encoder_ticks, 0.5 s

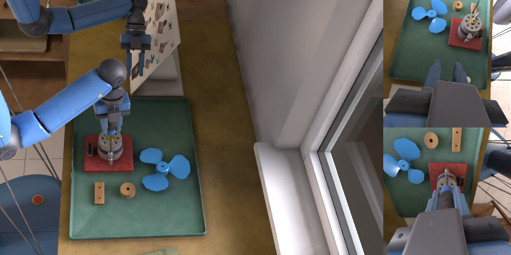R joints -30 -1 113 0 -112 109, 371 -48 210, 0 0 -100, -98 -19 0, 28. L joints 19 6 91 41 -108 -100, 450 196 188, 0 -67 -74, -100 0 0, 28. Torso joints 828. Base. Camera 353 -1001 1399, 16 62 -77, 99 -10 13
1710,2032,3337,2050,775,3285,28,2267,2114,3080,2519,821,907,28,828,0,0,2048

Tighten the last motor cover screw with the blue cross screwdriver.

1706,2031,3347,2046,767,3083,0,2267,2113,3082,2519,820,907,28,828,0,0,2048
